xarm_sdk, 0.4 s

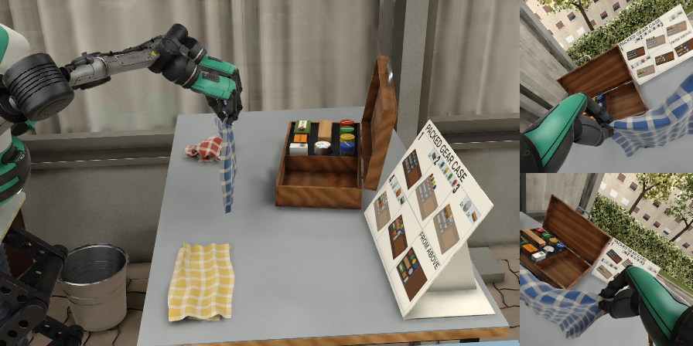R 608 58 1129, 18 14 -97, 98 0 18, 0, tips 14 37 126, 23 48 125, 7 48 125, -10 43 56, -22 42 51. L 613 272 1085, 17 -14 -98, -99 -3 -17, 0, tips 14 -39 125, 25 -48 125, 6 -49 125, -10 -43 56, -22 -42 51. Base. Camera 621 -1340 1702, 4 89 -46, 100 -6 -3
right.set_servo_cartesian([607.7, 58.2, 1128.5, 169.6, -8.0, 91.2])
right.set_gripper_position(0)
right.move_thumb(13.8, 37.2, 125.6)
right.move_index(23.1, 48.0, 124.9)
right.move_middle(6.9, 47.6, 125.5)
right.move_ring(-9.9, 42.7, 56.1)
right.move_little(-21.8, 41.6, 51.0)
left.set_servo_cartesian([612.5, 271.8, 1084.6, -170.3, -8.1, -89.4])
left.set_gripper_position(0)
left.move_thumb(13.6, -39.0, 124.6)
left.move_index(24.9, -48.3, 125.1)
left.move_middle(6.3, -48.7, 125.4)
left.move_ring(-10.2, -43.2, 55.8)
left.move_little(-21.8, -41.5, 51.1)
base.move(0.0, 0.0, 0.0)

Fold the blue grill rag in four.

right.set_servo_cartesian([608.5, 58.3, 1129.8, 169.6, -8.0, 91.2])
right.move_thumb(16.5, 56.9, 118.7)
right.move_index(20.7, 39.9, 122.3)
right.move_middle(5.7, 40.5, 121.9)
right.move_ring(-10.0, 42.9, 55.9)
right.move_little(-21.5, 41.6, 50.9)
left.set_servo_cartesian([612.5, 271.9, 1084.4, -170.3, -8.1, -89.3])
left.set_gripper_position(5)
left.move_thumb(16.9, -55.5, 118.5)
left.move_index(21.5, -40.4, 121.7)
left.move_middle(5.5, -41.8, 121.8)
left.move_ring(-10.3, -43.5, 55.6)
left.move_little(-21.3, -41.5, 51.1)
base.move(0.1, -0.1, 0.0)
